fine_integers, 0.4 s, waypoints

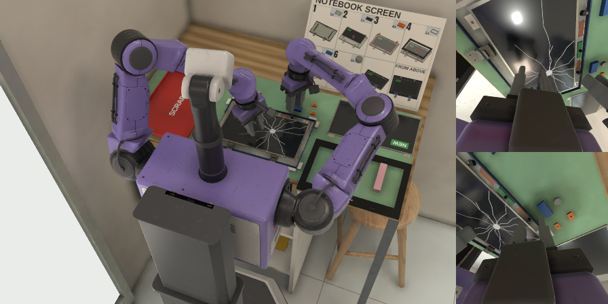R 524 -64 59, -10 2 -100, 85 -51 -9, 27. L 392 22 60, 12 -13 -98, 85 -50 17, 27. Base. Camera -566 -350 1228, 56 28 -78, 38 -92 -6
52447,-6377,5888,-26724,-15139,1098,2737,39239,2150,5993,25769,14694,592,2737,0,0,0

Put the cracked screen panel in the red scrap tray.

49863,-4045,5846,-23436,-19510,1409,2737,38333,3997,5992,23383,19477,824,2737,10,1,-4
